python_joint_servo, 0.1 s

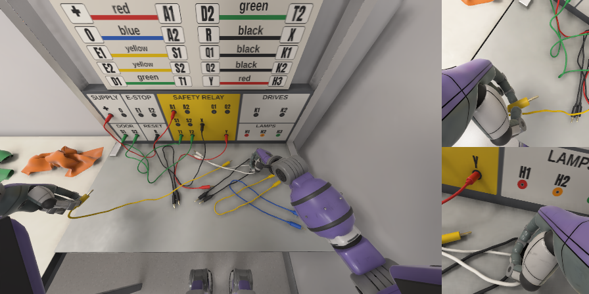R joints 22 27 -22 109 19 -57 46, 462 -126 816, 6 39 -92, 99 -14 0, 0, tips 18 38 106, 19 51 108, 7 45 63, -10 43 56. L joints -21 47 50 127 81 -96 71, 252 356 972, -10 -76 -64, -46 -54 71, 1, tips 19 -35 106, 19 -57 108, 6 -46 63, -10 -43 56. Torso joints 480. Base. Head 0 52. Camera 135 0 1364, 62 0 -79, 0 -100 0
right.servo_j([0.387, 0.478, -0.389, 1.898, 0.340, -0.990, 0.800])
right.gripper.move(0.000)
right.move_thumb(0.018, 0.038, 0.106)
right.move_index(0.019, 0.051, 0.108)
right.move_middle(0.007, 0.045, 0.063)
right.move_ring(-0.010, 0.043, 0.056)
left.servo_j([-0.372, 0.828, 0.865, 2.221, 1.409, -1.668, 1.245])
left.gripper.move(0.001)
left.move_thumb(0.019, -0.035, 0.106)
left.move_index(0.019, -0.057, 0.108)
left.move_middle(0.006, -0.046, 0.063)
left.move_ring(-0.010, -0.043, 0.056)
torso.move(0.480)
base.move(0.000, 0.000, 0.000)
head.move(0.000, 0.907)

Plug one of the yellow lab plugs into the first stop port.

right.servo_j([0.411, 0.502, -0.387, 1.858, 0.394, -0.965, 0.765])
right.move_thumb(0.021, 0.059, 0.092)
right.move_index(0.024, 0.032, 0.093)
right.move_middle(0.007, 0.044, 0.063)
left.servo_j([-0.392, 0.801, 0.898, 2.204, 1.377, -1.662, 1.217])
left.gripper.move(0.000)
left.move_thumb(0.021, -0.045, 0.101)
left.move_index(0.020, -0.049, 0.103)
